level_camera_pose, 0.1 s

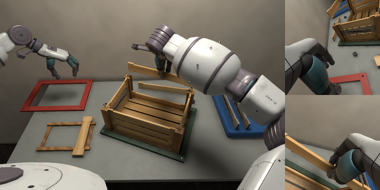R 77 524 662, 1 100 -1, 38 1 93, 2, tips 22 45 153, 30 68 154, 6 68 154. L -408 562 724, 0 100 0, -94 0 -33, 60, tips 21 -18 153, 29 -98 155, 5 -98 155. Base. Camera 764, -2 71 71, 100 3 0
R519631416501600499538501593002t500500500i500500500m500500500 L398641431500600500406500467060t500500500i500500500m500500500 B500500500

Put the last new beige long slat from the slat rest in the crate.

R519633415503600500536499593000t502517494i499489496m501494497
